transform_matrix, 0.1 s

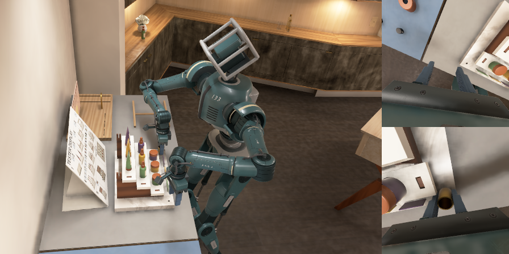R 307 -94 20, 0 -1 -100, -26 -97 0, 31. L 419 342 149, 0 0 -100, 0 -100 0, 54. Base. Camera 860 1216 1188, -39 -72 -58, -91 41 10
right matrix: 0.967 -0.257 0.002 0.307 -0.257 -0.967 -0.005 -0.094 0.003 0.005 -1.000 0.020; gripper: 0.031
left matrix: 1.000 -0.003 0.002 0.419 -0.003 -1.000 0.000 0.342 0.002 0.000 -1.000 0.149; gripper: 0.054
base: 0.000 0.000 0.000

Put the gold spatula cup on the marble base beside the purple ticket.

right matrix: 0.966 -0.257 0.005 0.306 -0.257 -0.966 -0.003 -0.094 0.006 0.001 -1.000 0.020; gripper: 0.045
